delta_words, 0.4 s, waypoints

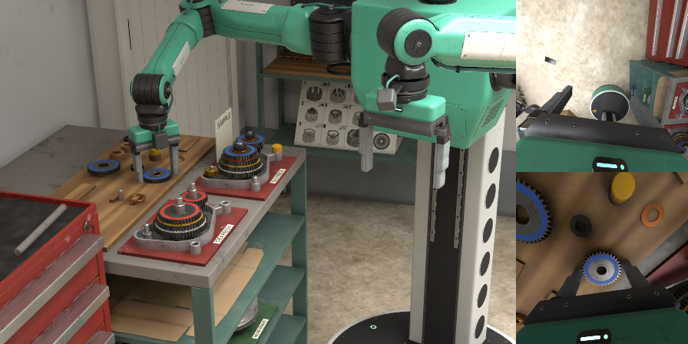R -265 811 1861, -1 100 1, 86 0 50, 78. L 202 530 1197, 0 100 0, -81 0 58, 110. Base. Camera 836, -1 40 92, 100 3 0

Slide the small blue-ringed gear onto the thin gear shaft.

R up 2 ccw 1 close 22 L right 1 tipaway 0 B500500500
